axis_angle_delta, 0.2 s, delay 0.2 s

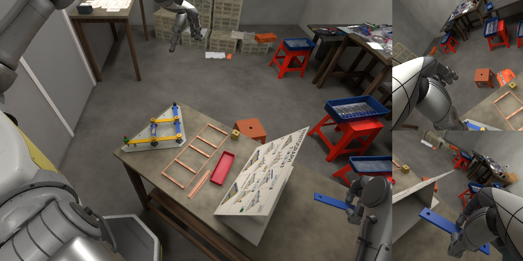R 545 -629 341, 1 1 -100, 96 26 1, 5, tips 17 36 123, 18 67 124, 7 49 68, -11 47 60. L 644 -10 516, 0 0 -100, -100 0 0, 104, tips 9 10 133, 25 -112 135, 6 -113 135, -11 -113 131. Base. Camera 158 -453 822, 52 41 -75, 65 -76 3

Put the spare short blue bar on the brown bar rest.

right position: 2.6 9.9 -0.9; rotation: 0.47 -0.26 -0.84 3.4; gripper: 0.0; thumb: -0.1 0.7 -0.3; index: 0.1 -0.8 -0.3; middle: 0.0 0.0 0.0; ring: 0.0 0.0 0.0
left position: 0.0 0.0 0.0; rotation: -0.60 -0.79 -0.09 0.1
base: 0.0 0.0 0.0
